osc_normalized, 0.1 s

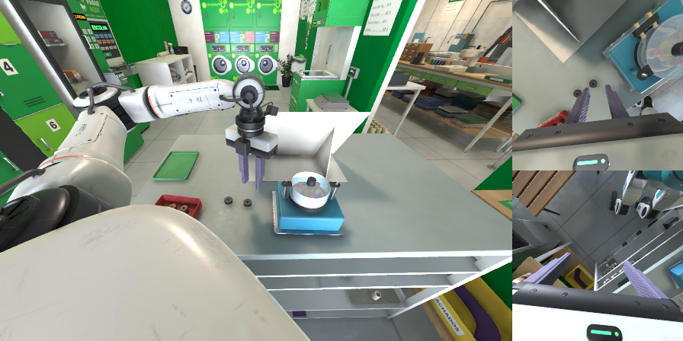R 397 -332 1139, 0 0 -100, 0 100 0, 128. L 374 355 970, 0 0 -100, 26 -97 0, 38. Base. Head 48 39. Camera 127 64 1322, 52 58 -63, 74 -67 0

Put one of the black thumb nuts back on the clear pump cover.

[0.000, 0.000, 0.000, 0.000, 0.000, 0.000, -1.00, -0.017, 0.023, -0.120, 0.004, 0.001, 0.058, 0.40, 0.000, 0.000, 0.000, 0.000, 0.000]
